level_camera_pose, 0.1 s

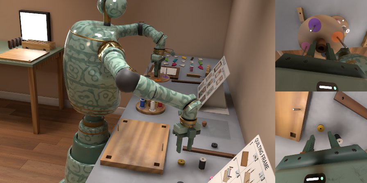R 244 695 1077, -1 100 0, 90 1 43, 44. L 156 568 1720, -1 100 1, -46 1 -89, 31. Base. Camera 778, 2 38 93, 100 -6 0
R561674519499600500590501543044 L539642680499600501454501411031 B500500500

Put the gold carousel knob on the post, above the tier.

R561674519500600499590501543044 L537640674499600501469500405020
